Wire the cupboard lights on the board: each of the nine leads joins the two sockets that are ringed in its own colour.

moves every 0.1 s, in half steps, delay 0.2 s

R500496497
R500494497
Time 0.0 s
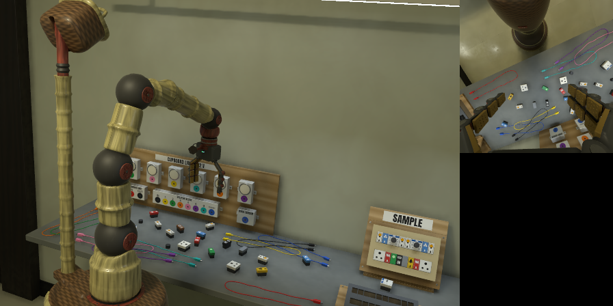C516 R486648651500600500426500567132e432548566

R501486496e504490505
R501474496e504476505
R501460496e504464505
R500452497e504460505
R500444497e502458504
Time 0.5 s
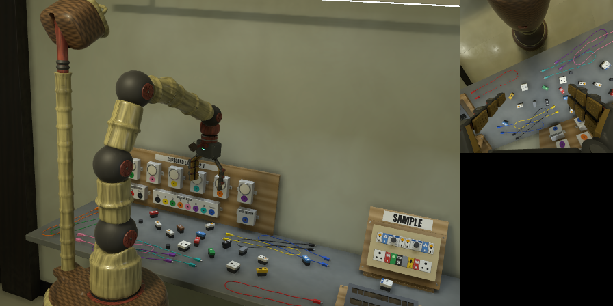C516 R486645651500600500426500567132e432545566

R500448497e502458504
R501454496e504458505
R501456496e505458506
R501454496e505458506
R500454497e504458505
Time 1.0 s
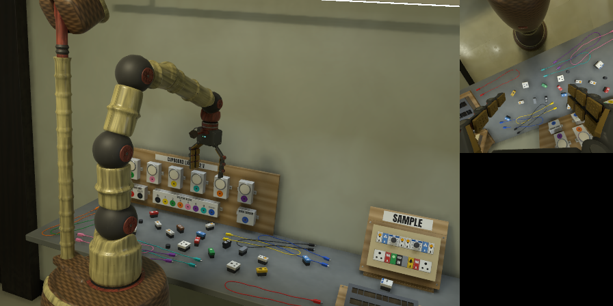C516 R486632651500600500426500567132e432534566

R500454497e504458505
R500454497e504458505
R501456496e505458506
R501454496e505458506
R501454496e505458506
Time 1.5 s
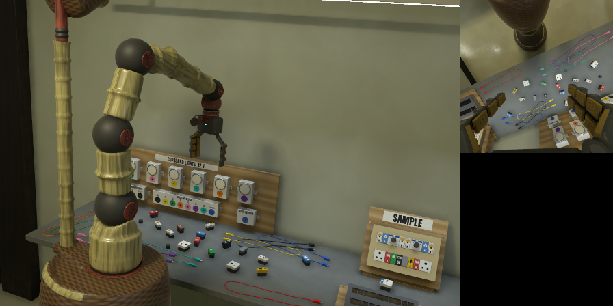C516 R486621651500600500426500567132e432523566

R500454497e504458505
R500456497e505458506
R501456496e505458506
R501456496e504458505
R501460496e505460506
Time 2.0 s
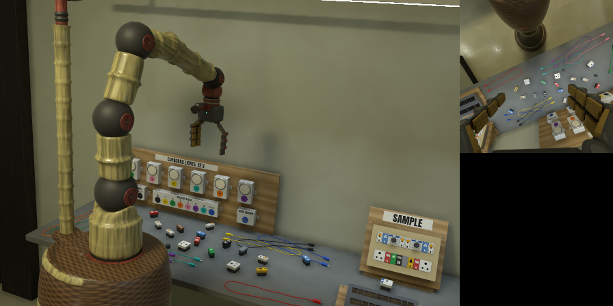C516 R486610651500600500426500567132e432512566

R501468496e506462509
R501480496e506476509
hold
R498498496
hold
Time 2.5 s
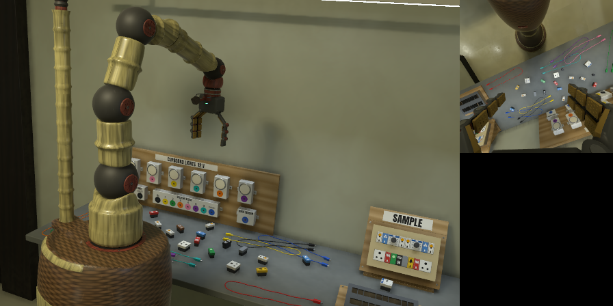C516 R486602651500600500426500567132e432502566

hold
hold
B502498503
B507493511
B515484525
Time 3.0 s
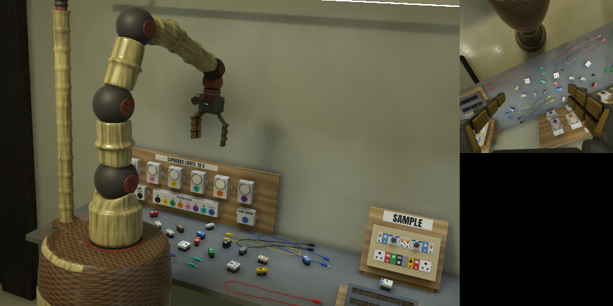C516 R486602651500600500426500567132e432502566

B524476538
B531469549
B536464557
B539461562
B540461562
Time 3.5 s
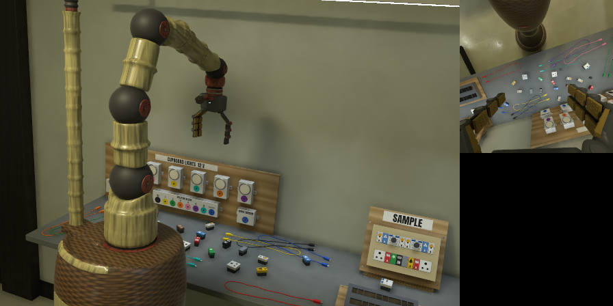C516 R489602660500600500418500557132e444502569

B538463559
B533467553
B527473544
B519481531
B511489517
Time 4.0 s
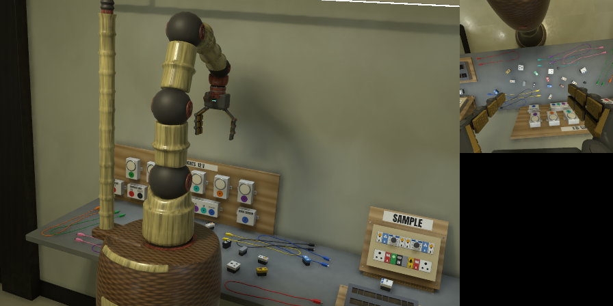C516 R490603675500600500408500539132e465502577

hold
hold
hold
hold
hold
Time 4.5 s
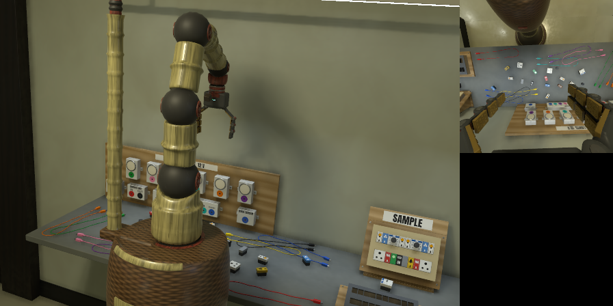C516 R489602678500600500406500535132e471502579

hold
hold
hold
hold
R523518502501506498460
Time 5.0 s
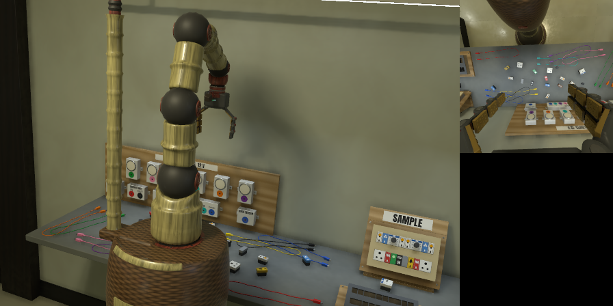C516 R490602678500600500406500535132e471502580

R552544510503514500460
R574568517504528498460
R585576522507542497500
R588580522509552494460
R585580522509560491460
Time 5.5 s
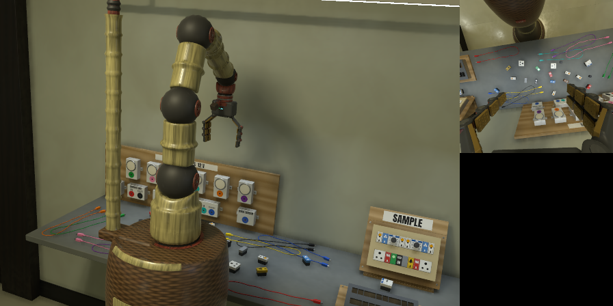C516 R500613681501600501412500548126e474503585

R584582521510564490460
R584582524509568487460
R586582528508568486460
R587582530508568486460
R591584531505566486460
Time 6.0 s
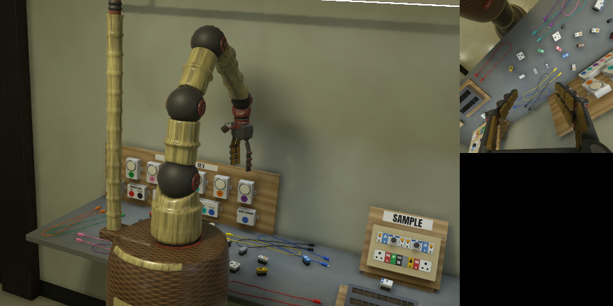C516 R523635688510599505452500588082e483510600

R589584530505562486465
R591586528504556488500
R589584527503546490500
R592582527501532491500
R593582525500518493500
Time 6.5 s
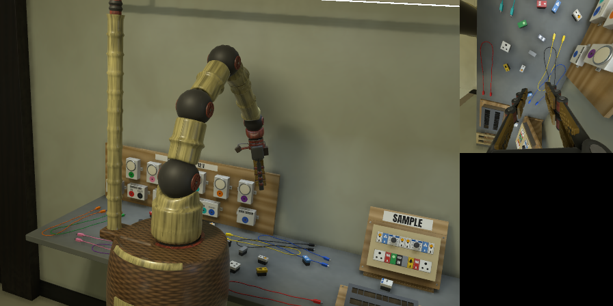C516 R546658697521598498506501600036e495524621

R594580523
R597576523
R598574524
R598574524
R596576525
